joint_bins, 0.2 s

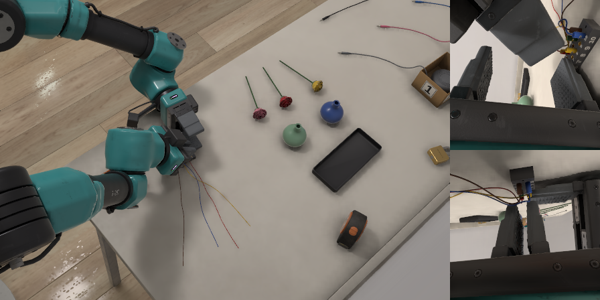R joints -7 59 96 -150 21 134, 780 -7 827, 68 16 -71, -23 97 0, 9. L joints 2 76 48 75 70 -37, 807 13 836, 18 -98 -6, 4 6 -100, 70. Camera 537 -540 1860, 27 42 -86, 92 -37 11

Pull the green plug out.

124 128 134 149 142 125 26 128 128 128 128 128 128 198
